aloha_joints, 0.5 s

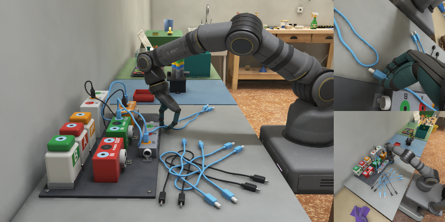R joints -13 52 -45 76 -144 -90 -8, 481 -106 25, 23 -8 -97, -86 45 -24, 11, tips 13 23 105, 18 49 105, 3 45 106. Torso joints 519. Base. Camera 476 863 415, 0 -94 -33, -100 0 0
[-0.226, 0.914, -0.781, 1.321, -2.518, -1.568, -0.140, 0.13, 0.013, 0.023, 0.105, 0.018, 0.049, 0.105, 0.003, 0.045, 0.106, 0.519, 0.000, 0.000, 0.000]

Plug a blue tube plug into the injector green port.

[-0.229, 0.889, -0.793, 1.309, -2.531, -1.601, -0.134, 0.00, 0.014, 0.041, 0.099, 0.017, 0.036, 0.101, 0.004, 0.042, 0.103, 0.519, 0.000, 0.000, 0.000]
